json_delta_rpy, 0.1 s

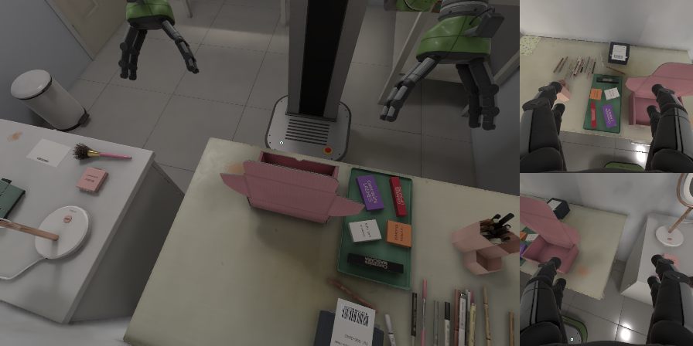R 527 -320 305, 72 23 -66, 31 -95 0, 126, tips 18 -74 147, 18 74 147, -18 74 147, -18 -74 147. L 574 237 321, 74 5 -68, 7 -100 0, 126, tips 18 74 147, 18 -74 147, -18 -74 147, -18 74 147. Base. Camera 917 43 691, -42 -18 -89, -25 97 -8

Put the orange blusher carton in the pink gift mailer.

{"right": {"position": {"x": -1.2, "y": -1.7, "z": 0.0}}, "left": {"position": {"x": -1.2, "y": -1.8, "z": 1.0}}, "base": {"forward": 5.9, "left": 6.8, "turn_left": 0.2}}
